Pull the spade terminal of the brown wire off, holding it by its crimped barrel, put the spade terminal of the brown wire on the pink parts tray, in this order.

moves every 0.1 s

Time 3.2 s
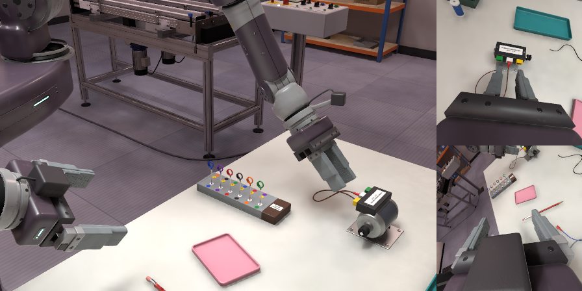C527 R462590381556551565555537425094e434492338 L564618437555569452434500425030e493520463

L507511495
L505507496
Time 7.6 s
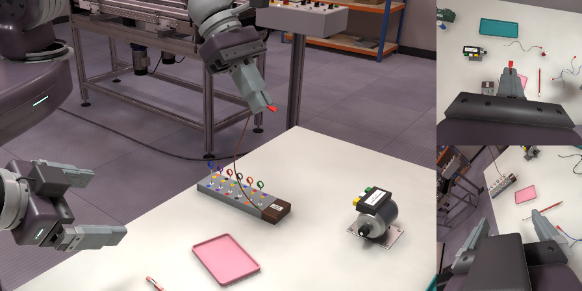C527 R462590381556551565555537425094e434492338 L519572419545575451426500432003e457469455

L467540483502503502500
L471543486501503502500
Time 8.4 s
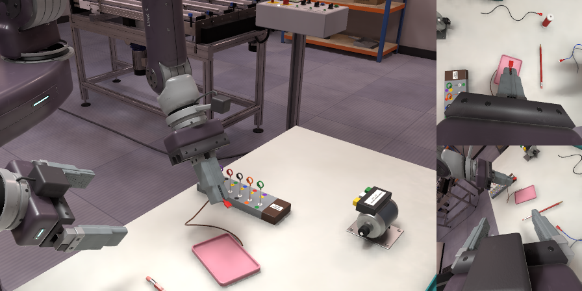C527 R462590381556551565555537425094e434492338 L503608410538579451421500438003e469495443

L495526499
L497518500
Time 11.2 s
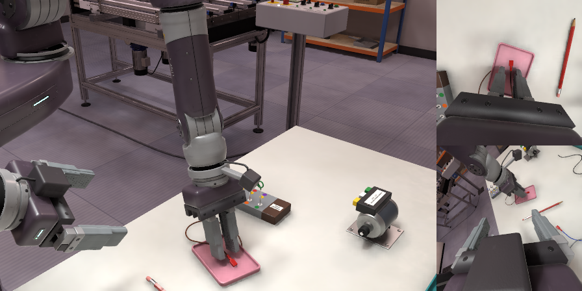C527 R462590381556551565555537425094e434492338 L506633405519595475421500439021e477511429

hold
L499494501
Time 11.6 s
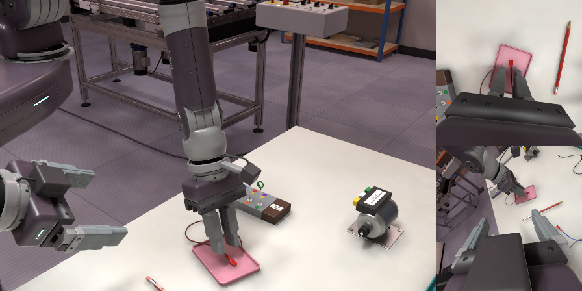C527 R462590381556551566555537425094e434492338 L506628405519595475421500439026e477508429

L496468503492500494500
Re499500500 L494465506489500491525e486475520
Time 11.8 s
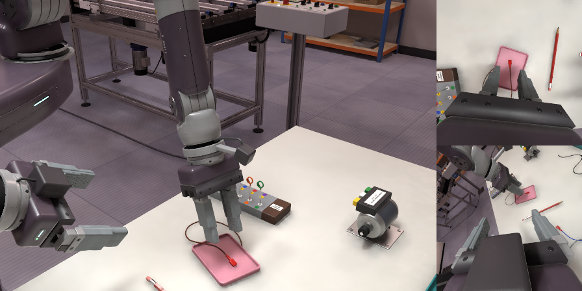C527 R462590380556551566555537425094e434492338 L505621406524592469421500439054e474503432

L492463510487500490500
L491466512488501491519
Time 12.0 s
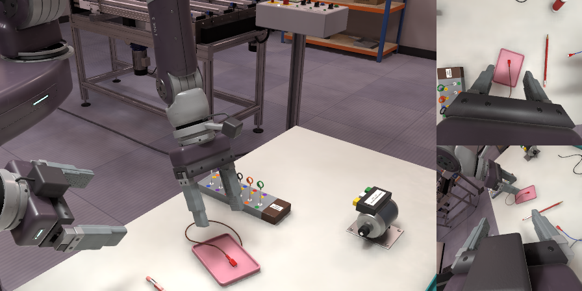C527 R462590381556551566555537425094e433492338 L503613409531586460421500439078e471497437

L491471512489501492500
L491477510490500494511
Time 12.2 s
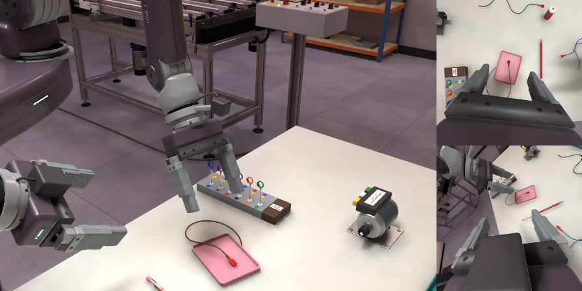C527 R462590381556551566555537425094e433492338 L502608411536581454421500439094e468493441

L492482509492500495500
L494488507495500496500
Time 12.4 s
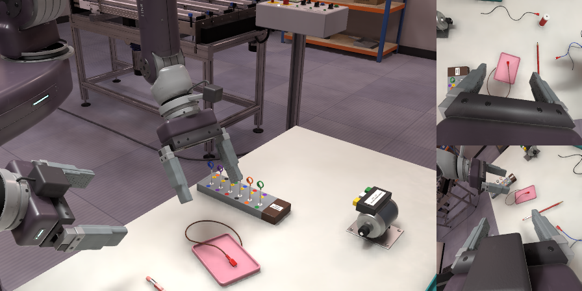C527 R462590381556551566555537425094e433492338 L500604413538578450421500439094e467491445

hold
L499498501
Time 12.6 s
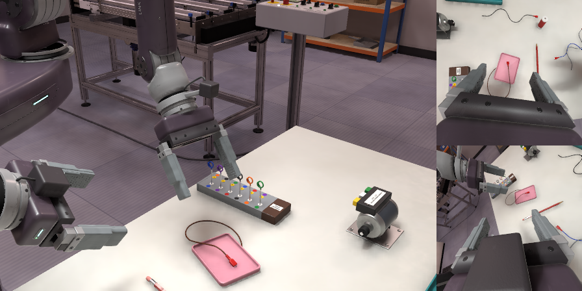C527 R462590381556551566555537425094e433492338 L500604413539577449421500439094e466491446

L499499500
hold
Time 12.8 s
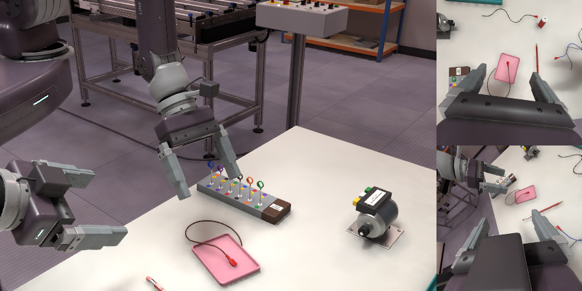C527 R462590381556551566555537425094e433492339 L500604413539577449421500439094e466491446

hold
hold
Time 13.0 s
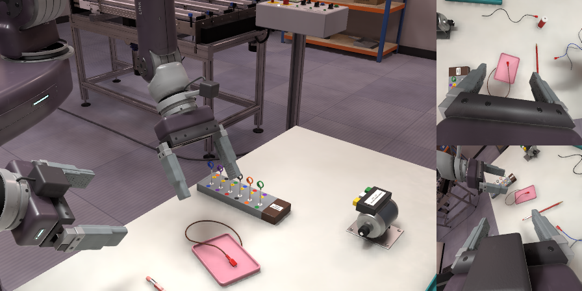C527 R462590381556551565555537425094e433492339 L500604413539577449421500439094e466491446

hold
hold
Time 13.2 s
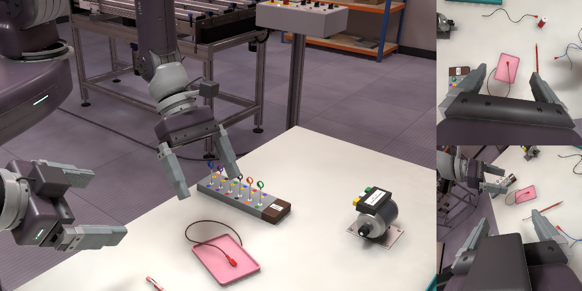C527 R462590381556551565555537425094e433492339 L500604413539577449421500439094e466491446

hold
hold
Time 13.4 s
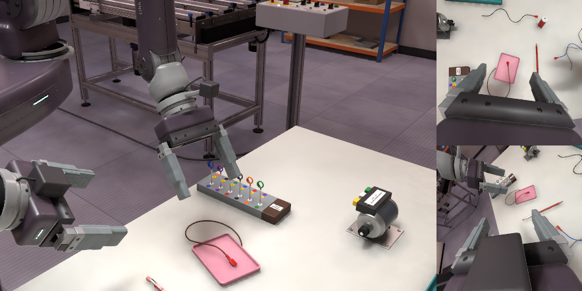C527 R462590381556551565555537425094e433492339 L500604413539577449421500439094e466491446

done
